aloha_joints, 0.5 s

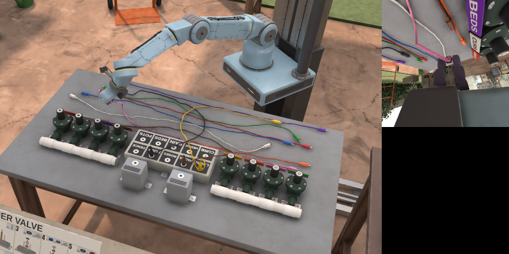R joints -4 66 6 41 -50 75 -120, 811 10 117, 25 -33 -91, 89 45 8, 13. Torso joints 523. Base. Camera 1264 1303 1268, -39 -60 -69, -85 52 3
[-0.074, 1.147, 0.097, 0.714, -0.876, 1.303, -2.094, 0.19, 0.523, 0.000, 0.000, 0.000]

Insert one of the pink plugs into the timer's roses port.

[-0.090, 1.065, 0.129, 0.788, -0.755, 1.458, -1.872, 0.00, 0.523, 0.000, 0.000, 0.000]
